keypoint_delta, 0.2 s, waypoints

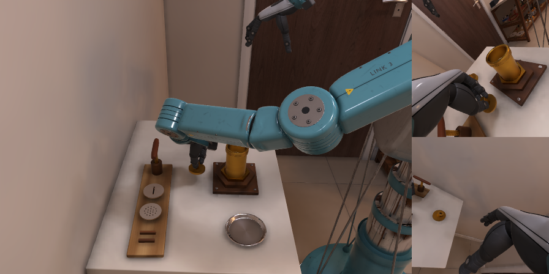R 183 367 973, 0 100 0, -90 0 44, 96, tips 15 -13 123, 21 106 124, 4 106 125. L -17 585 711, -1 100 1, -28 1 -96, 5, tips 15 -38 124, 24 -58 126, 7 -59 125. Base. Camera 657, 1 58 81, 100 -1 0

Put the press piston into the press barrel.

R500500500t500501500 L519444502499501506501501494t501490497i499507498m500505498 B500500500
